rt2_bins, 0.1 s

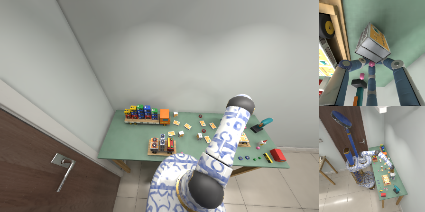R 531 -422 26, 6 -30 -95, 94 -31 15, 13, tips 0 -14 146, 13 7 145, -12 7 146. Base. Camera 18 156 800, 66 4 -75, 6 -100 0

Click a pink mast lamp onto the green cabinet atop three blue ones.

0 128 128 127 128 128 128 255 128 128 128 128 128 128 128 128 128 128 128 128
